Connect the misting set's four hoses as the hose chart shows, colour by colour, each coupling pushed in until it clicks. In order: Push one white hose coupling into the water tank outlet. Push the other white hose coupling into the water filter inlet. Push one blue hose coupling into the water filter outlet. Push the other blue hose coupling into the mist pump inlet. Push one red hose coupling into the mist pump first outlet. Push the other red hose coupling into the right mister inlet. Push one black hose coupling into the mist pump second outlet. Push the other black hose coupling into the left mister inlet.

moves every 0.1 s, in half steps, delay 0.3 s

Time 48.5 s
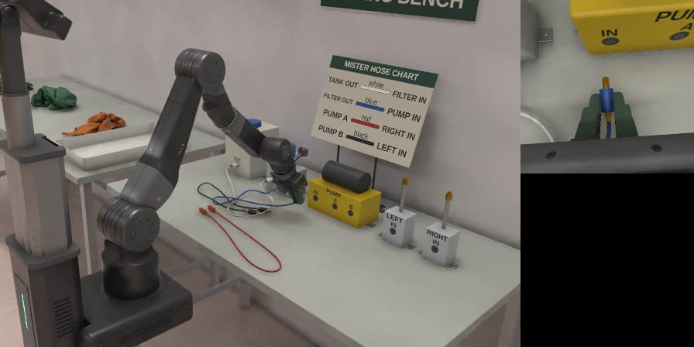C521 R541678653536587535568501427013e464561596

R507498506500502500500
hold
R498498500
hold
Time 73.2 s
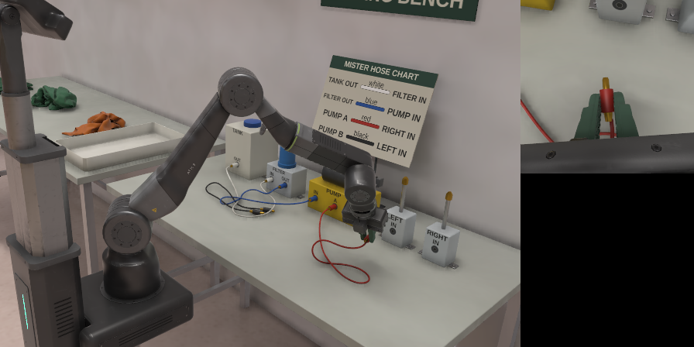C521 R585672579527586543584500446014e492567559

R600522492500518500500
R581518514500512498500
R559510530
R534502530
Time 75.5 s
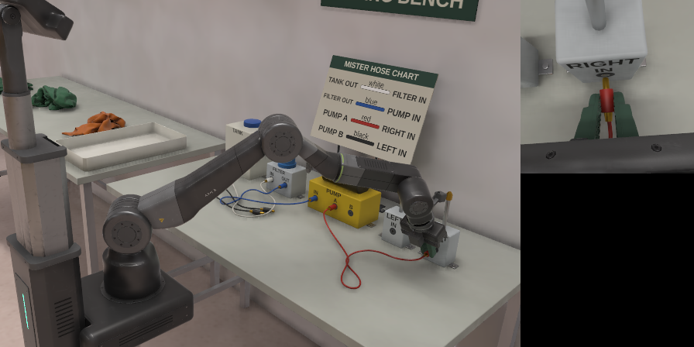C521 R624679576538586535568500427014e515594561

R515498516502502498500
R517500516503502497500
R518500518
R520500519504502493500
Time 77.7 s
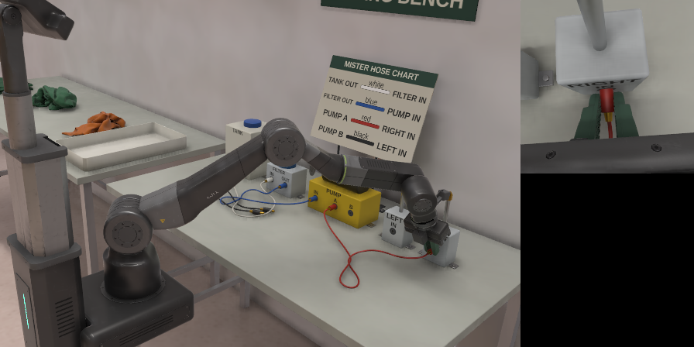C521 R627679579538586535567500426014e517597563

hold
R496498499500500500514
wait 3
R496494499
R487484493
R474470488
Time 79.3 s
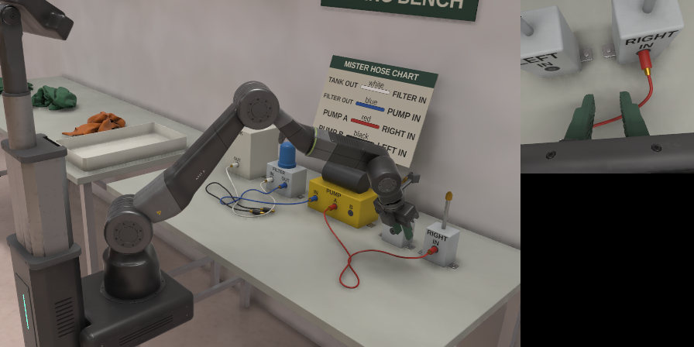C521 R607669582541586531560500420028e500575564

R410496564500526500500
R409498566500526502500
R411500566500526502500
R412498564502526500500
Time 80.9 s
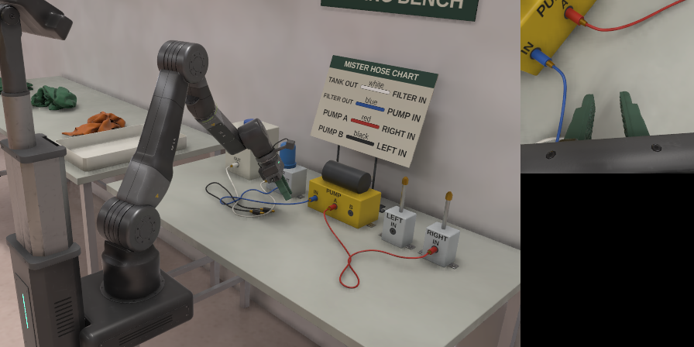C521 R527668641550586492485500401028e453556595

R433520551500514502500
R455528537500508500500
R482528516
R501522504
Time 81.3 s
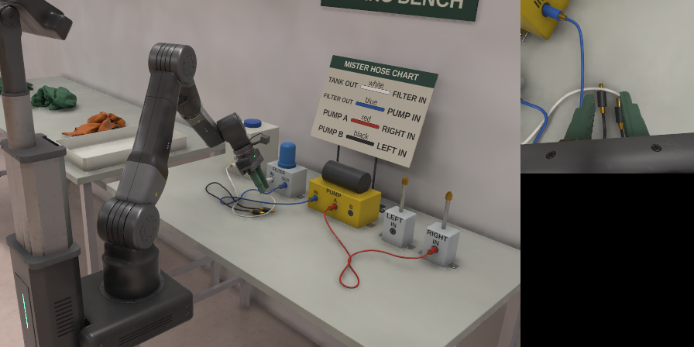C521 R511669654548586485470500405028e445559604

R505512497
hold
hold
hold
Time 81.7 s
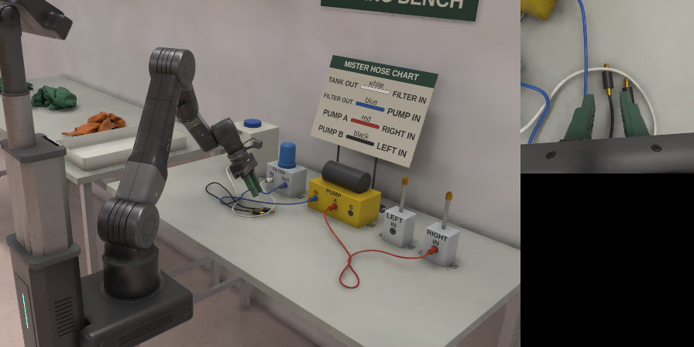C521 R505675660548586483467500406028e444563611

hold
hold
R501498496
R503498495
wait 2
R500500498502500500496
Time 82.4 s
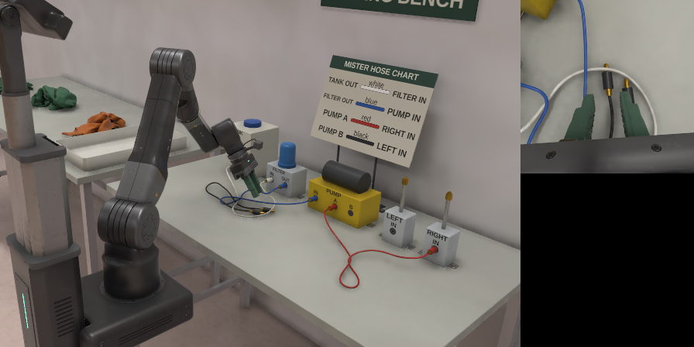C521 R506676659548586483467500406028e444563611

R503508497
R507516495500498500500
R511522496500496500500
R513526495
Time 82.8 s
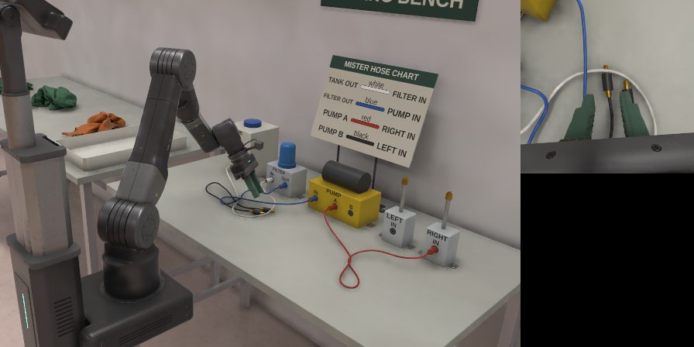C521 R506676659548586483467500406028e444563611

R518534492500498500500
R521540490500498502500
R516532493
R512520494
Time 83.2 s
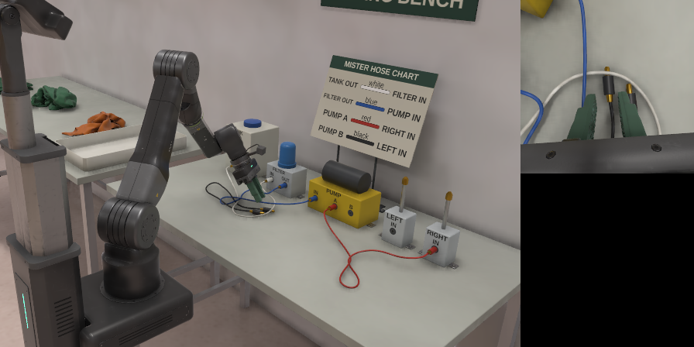C521 R508681659548587485469500405024e447565613

R505510495
R503506497
hold
hold
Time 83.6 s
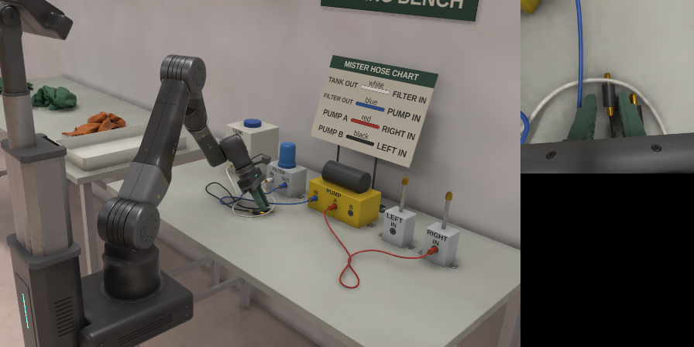C521 R512688658547587485469500405024e450568616

R500498498500498498476
hold
R498498498502500500500
hold
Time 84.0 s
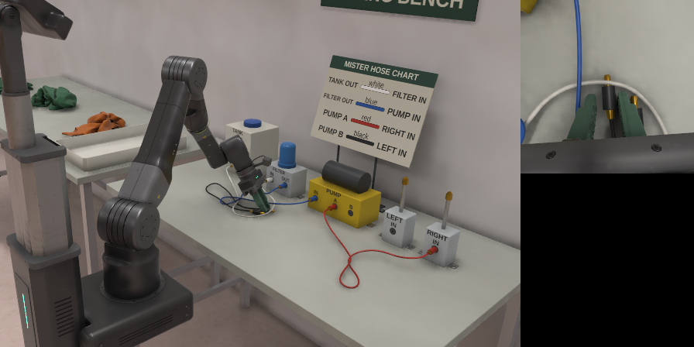C521 R512689657547587485469500405024e451569617

hold
hold
hold
hold
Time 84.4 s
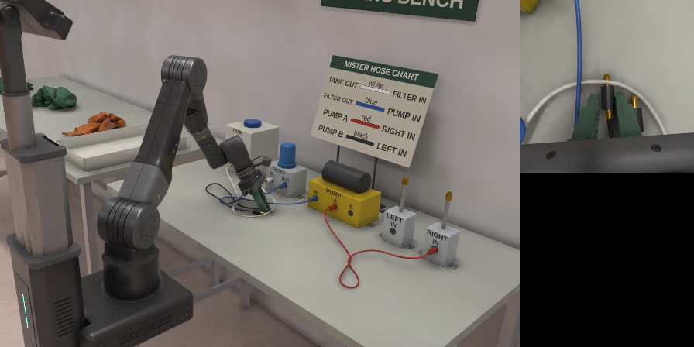C521 R512689657547587486470501405015e451569616

R481494504
R463486510
R463462510
R472444506
R485448503
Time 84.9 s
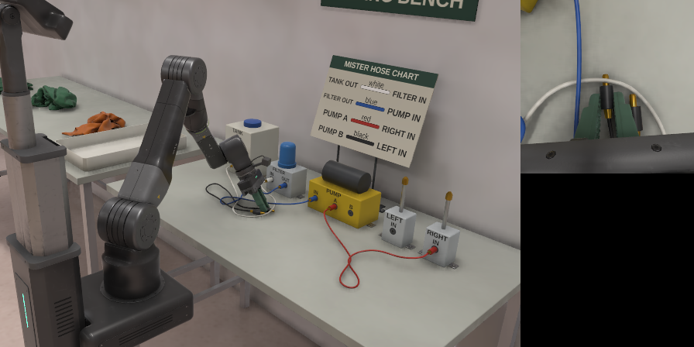C521 R511688658547587486470501405014e450568616

R496462501
R500480498
hold
hold
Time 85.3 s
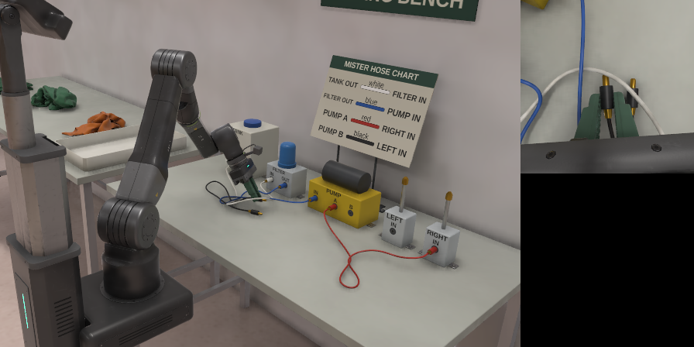C521 R505680660548587486470501405014e444564612

hold
hold
R517494489500496500500
R535490479500492500500
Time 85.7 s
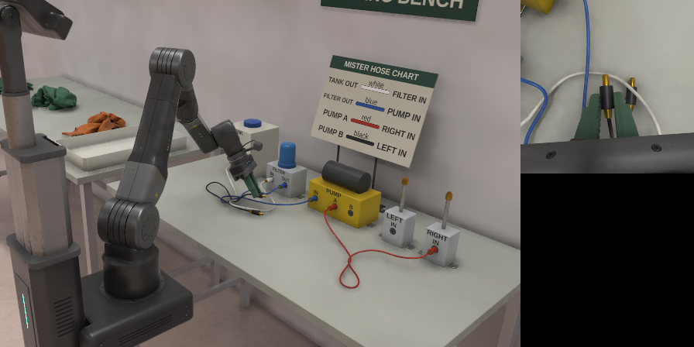C521 R505677660547587486470501405014e444563611

R552486469500482500500
R564486461500472500500
R573484457500466498500
R576486456500464498500
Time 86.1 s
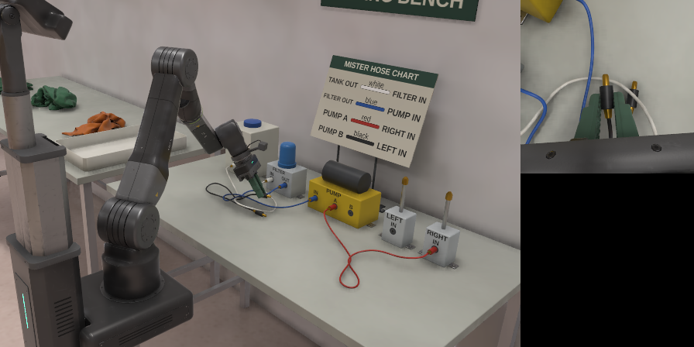C521 R510676657548587488475500403014e446562609

R574488453500462498500
R573492449500462498500
R572496446500462500500
R570498446500462500500
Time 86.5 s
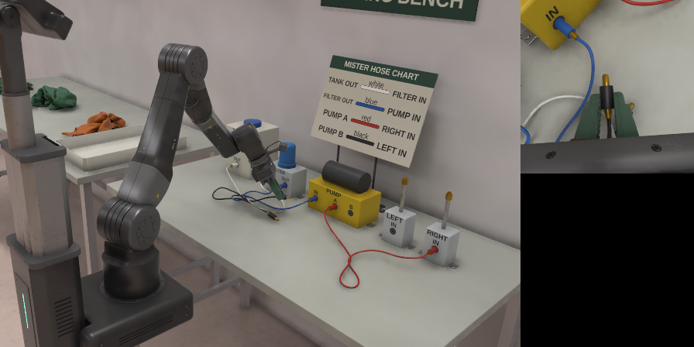C521 R526673648550587501500500400014e452559600

R566500443500462498500
R564504443500462498500
R559506446498462498500
R557510449498464500500
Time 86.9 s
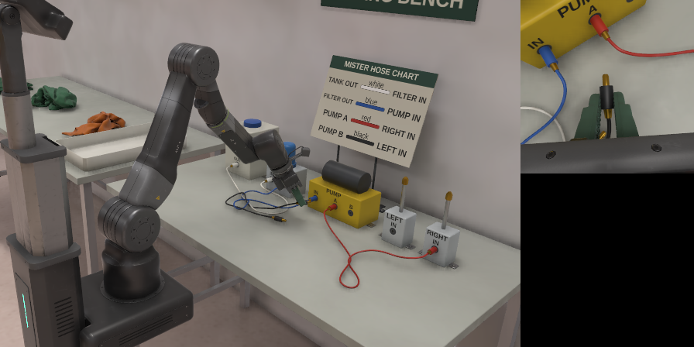C521 R542673636547587515529501404014e460557592

R560516460498464500500
R569524477498464498500
R567524501500472498500
R556516525500484500500
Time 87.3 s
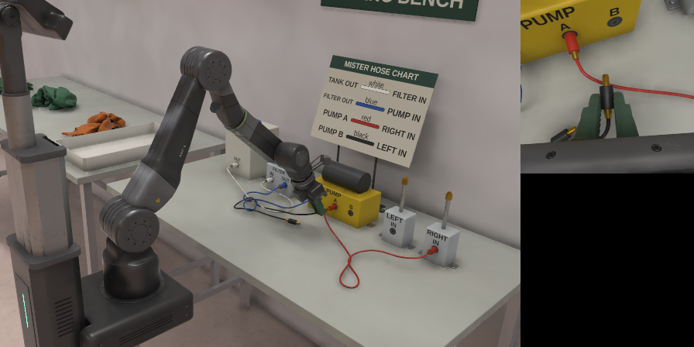C521 R555675625542586528554501416014e468558585

R539506529
R520500521
R508498510500498498500
hold
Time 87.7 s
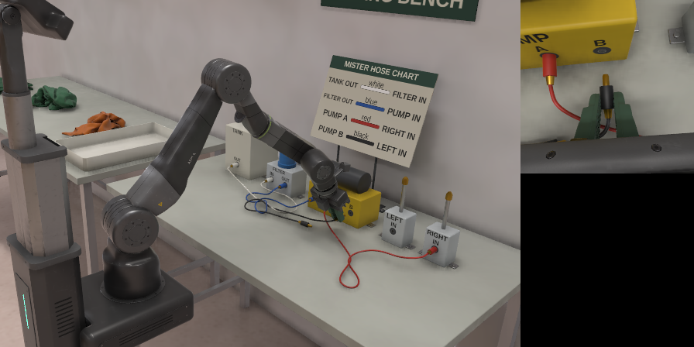C521 R569679627537586534568500426014e481565585

hold
hold
hold
hold
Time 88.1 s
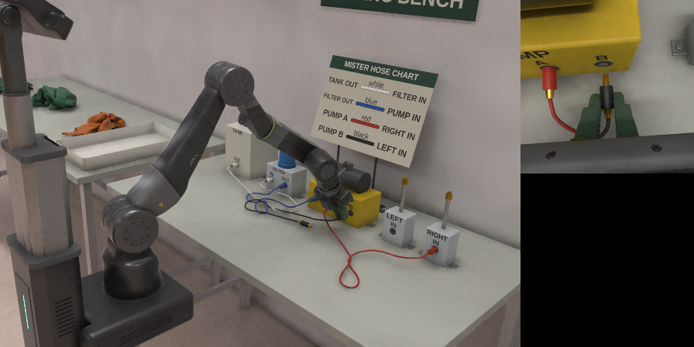C521 R571680629537586535568500427014e483567587

R496498501
hold
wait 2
R503498503
R508498508500500502500
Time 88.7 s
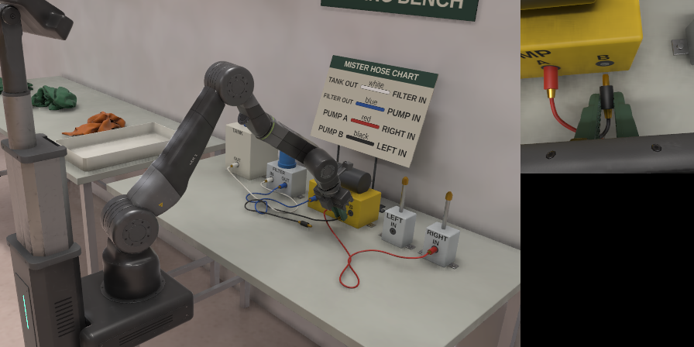C521 R571679629537586535568500427014e483567587

R510498510
R510498508
R508498508
R508498508
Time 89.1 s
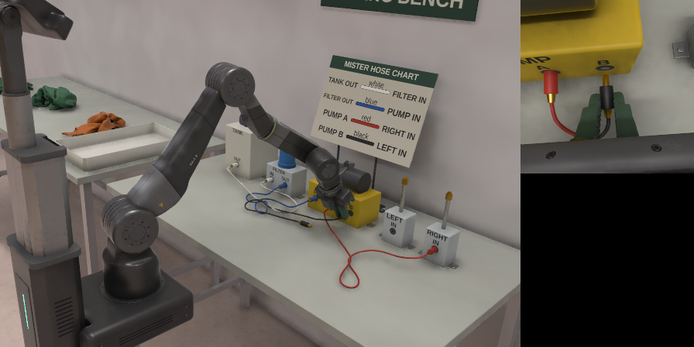C521 R572679630537586535568500427014e483568587

R510498510
R513500513500500498500
R517500516501500496500
R517500516
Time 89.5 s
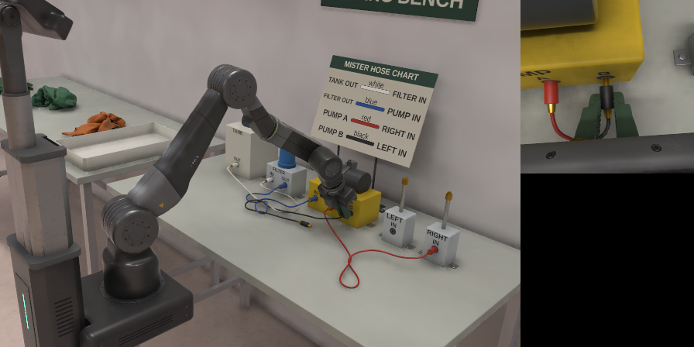C521 R574679632536587534568501427014e485569588

R520500519503500495500
R522500519
R519500517505500495500
R519500517
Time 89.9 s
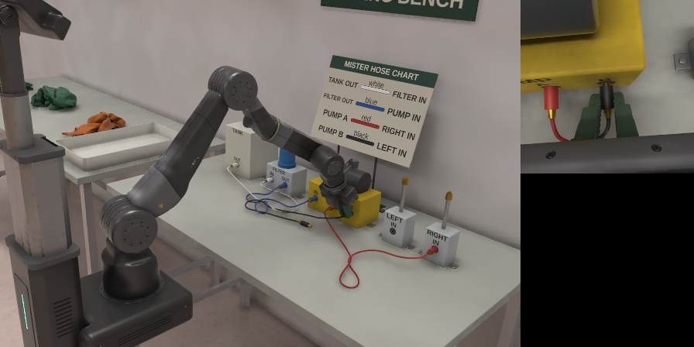C521 R575679633536587534568500427014e486571589

hold
hold
R512500511503500495500
R505500505503500497500
R500500500
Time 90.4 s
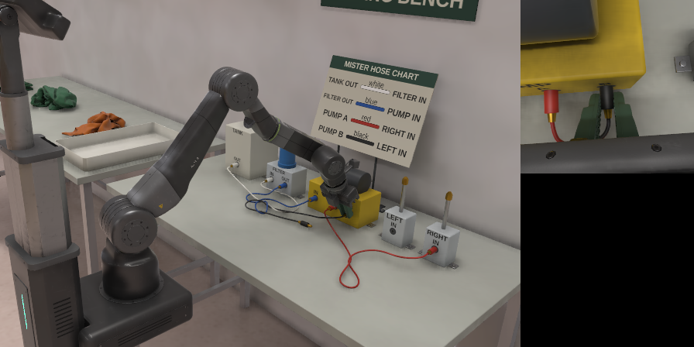C521 R576679634536587534568500427014e486571590

R495500497500500498500
R495500497
hold
hold
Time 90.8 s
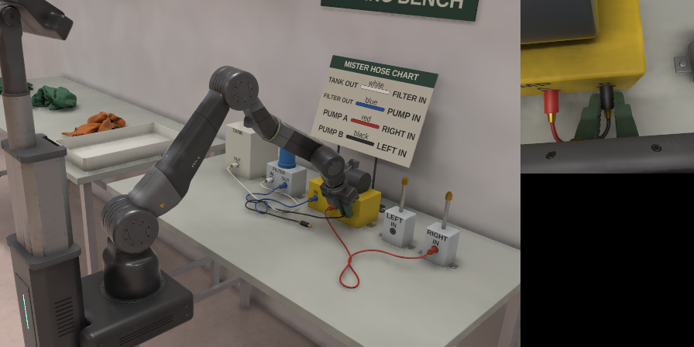C521 R576679634536587534568500427014e486571589

R495500497500500500514
hold
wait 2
R495490495
R490478492
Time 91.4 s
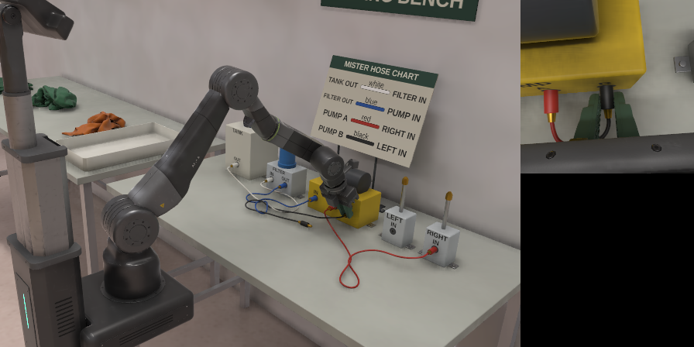C521 R576680633537586534568500427025e485570589

R480466487500502500500
R471460485500510500500
R466464486500520500500
R467472491500528500500
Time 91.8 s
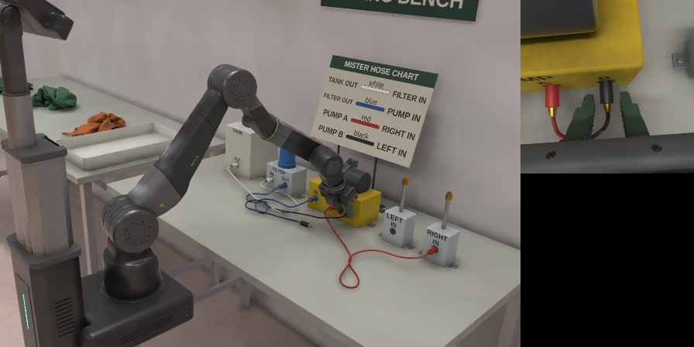C521 R575678632537586534568500427028e484569588

R466480494500534500500
R466486496500538500500
R463490500500538500500
R464492504500538500500
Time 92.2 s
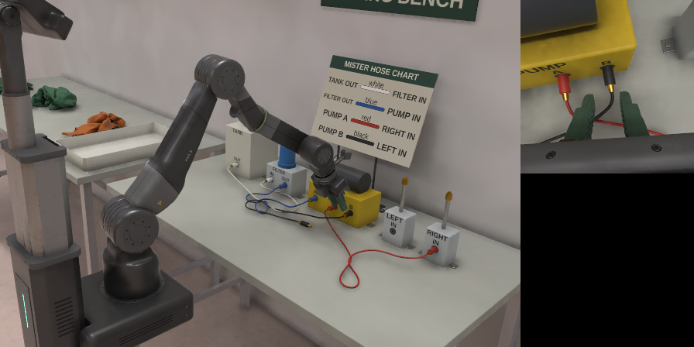C521 R569671630540586530560500420028e476562586

R464496506500538500500
R465498509500538500500
R465498511500538500500
R465496511502540500500
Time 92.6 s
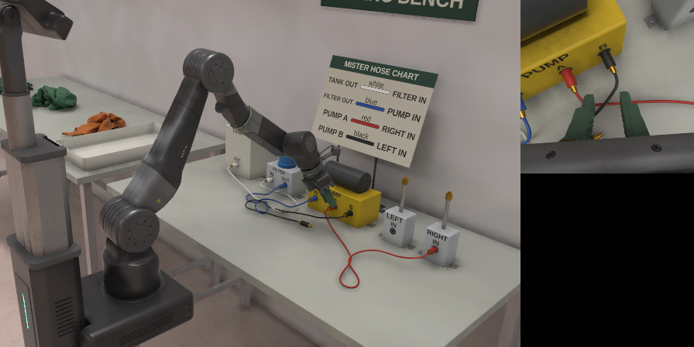C521 R562668629547587518535500407028e469559588

R464498512502540500500
R466500515500538500500
R466500515500536500500
R466500515500538500500
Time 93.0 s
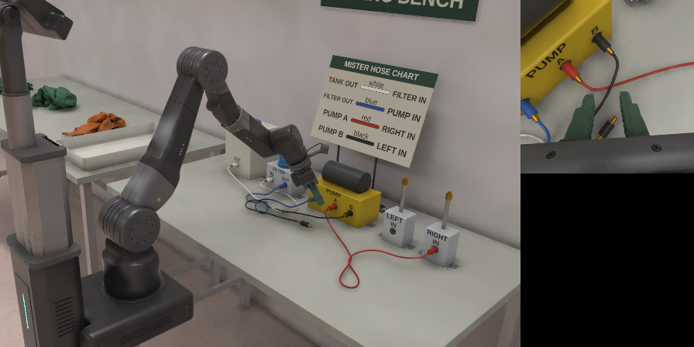C521 R553668632550587502503500400028e465559592

R466500515500538500500
R464504514500538500500
R465506511500536500500
R465510509500536500500
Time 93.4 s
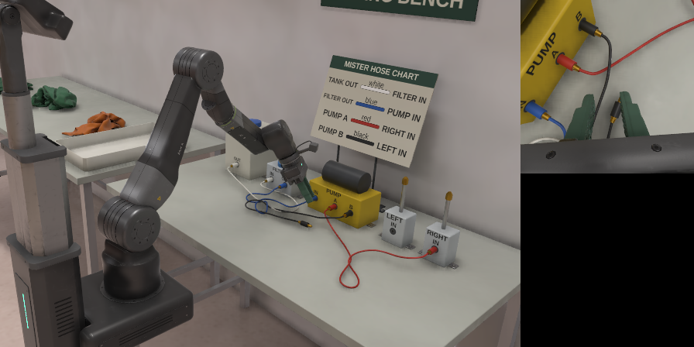C521 R547668635549587489479500402028e462560597

R472516506500534500500
R482522500500526500500
R493524494502518500500
R502522492
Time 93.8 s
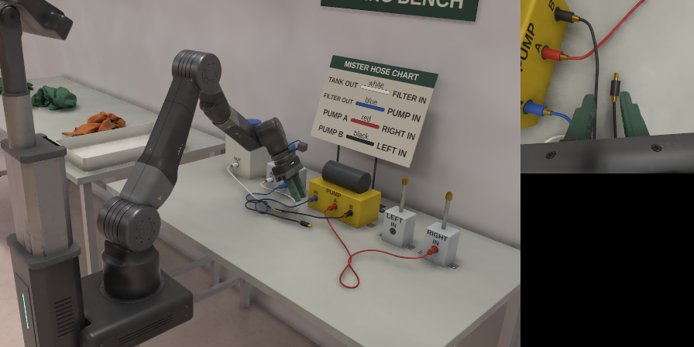C521 R538669638543586474449500414028e461563603

R504516493500502500500
hold
hold
hold
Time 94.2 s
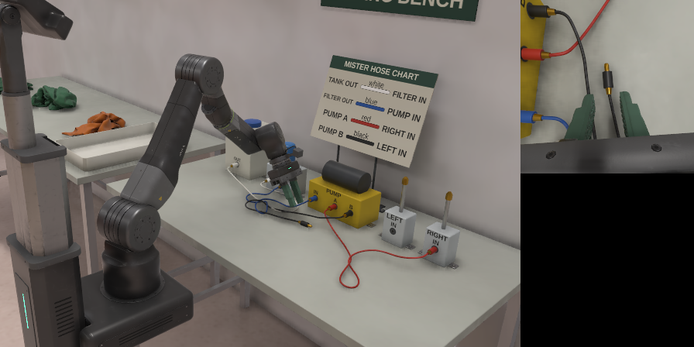C521 R536674638539587469437501422028e462566607

R503508495500500500496
R508516490
R511522488
R511526486500498500500
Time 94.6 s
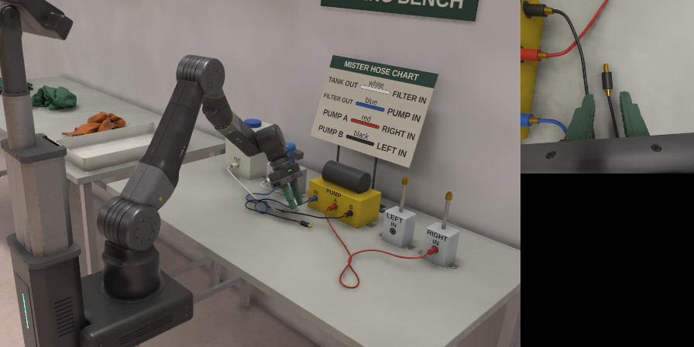C521 R537676638539586468437500423028e463567607

R514534483
R517538481
R513532487
R510522490
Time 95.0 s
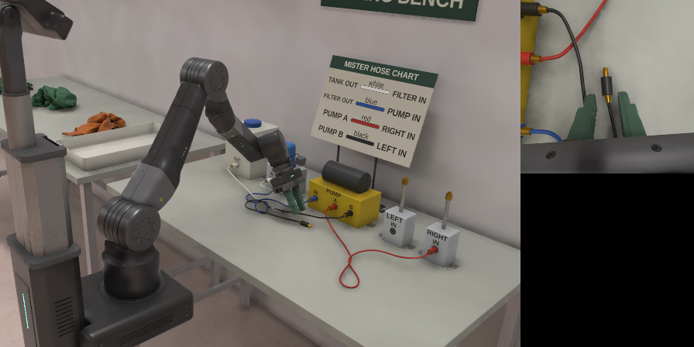C521 R539680636539586468437500422024e466569608

R506512493
R503506497502500500476
hold
hold
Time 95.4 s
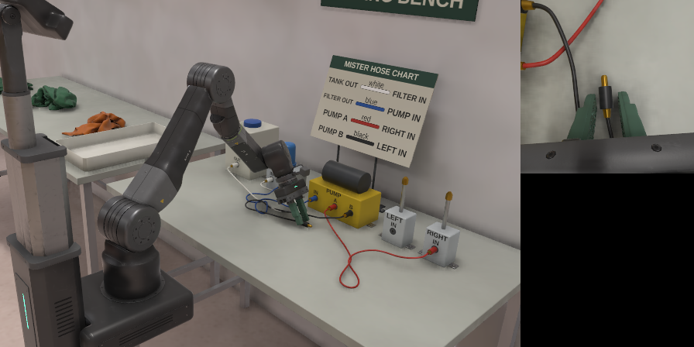C521 R542688633539586468437500422024e470572609

hold
hold
R498498498
hold
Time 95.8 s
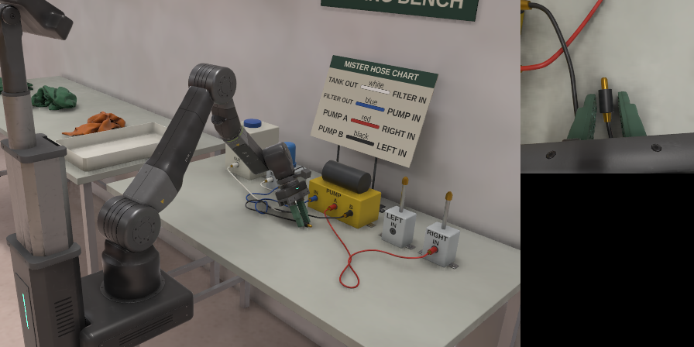C521 R543689632539587469437500422024e471573609

hold
hold
R501482496
R506466491500498500500
R519450480500490500500
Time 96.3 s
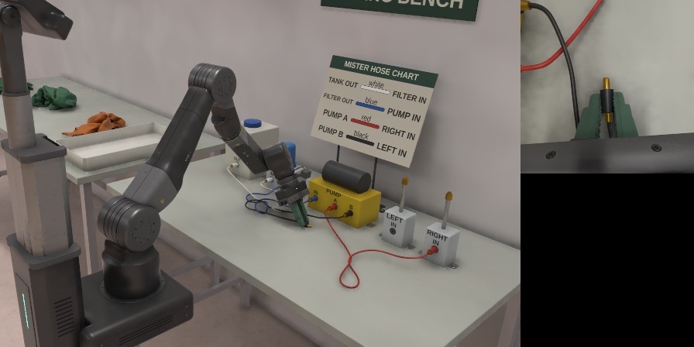C521 R543689632539587469437500422014e470573609

R532446468500480500500
R537456463500472500500
R539470462498464500500
R540482460498462500500
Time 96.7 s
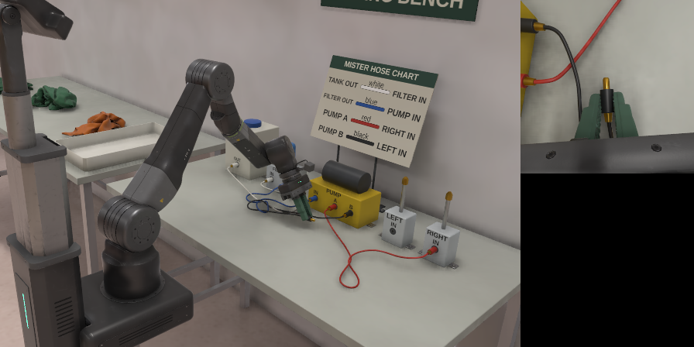C521 R546681630540587471442500419014e469569606

R540488458500462498500
R542492458500462498500
R542494458500462500500
R542496460500462500500
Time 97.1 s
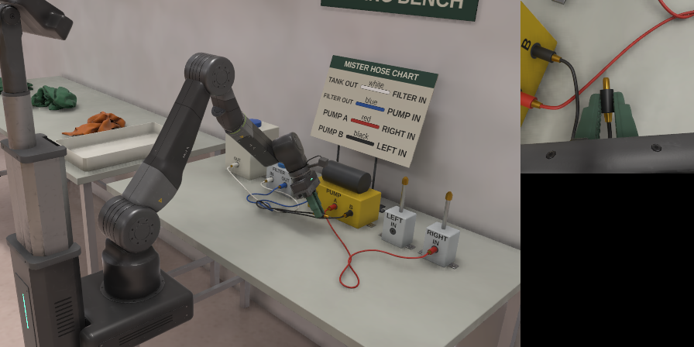C521 R554675621546587482465499406014e470563596

R540498460500462498500
R540498460500462498500
R540500460500462500500
R541500462500460500500
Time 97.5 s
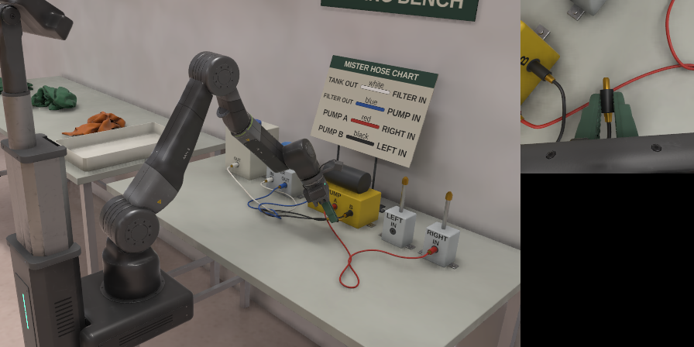C521 R564674612550587497494500400014e473561587

R541502462498460500500
R541504462498462500500
R543506465500462500500
R544506467500460500500
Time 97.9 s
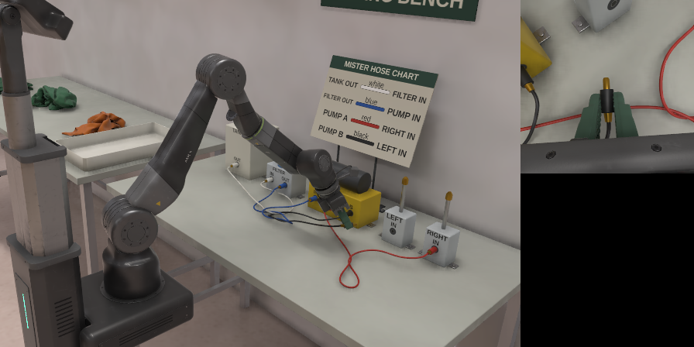C521 R573675604549586512523500403014e478562580

R545506473500460500500
R551510485500460500500
R556512498498462500500
R552512514498474500500
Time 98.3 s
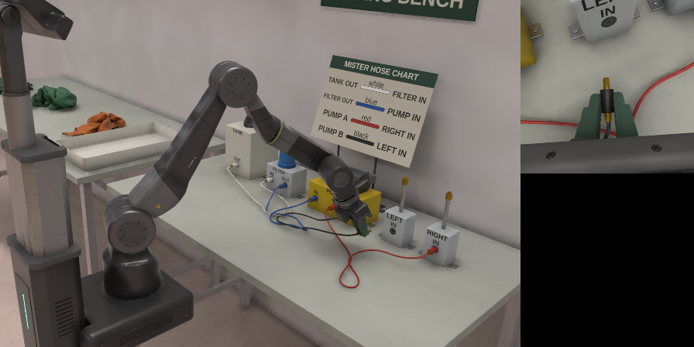C521 R583676596543586525550500413014e486565574

R543506526500488498500
R529502525500496498500
R515498516
R505498507
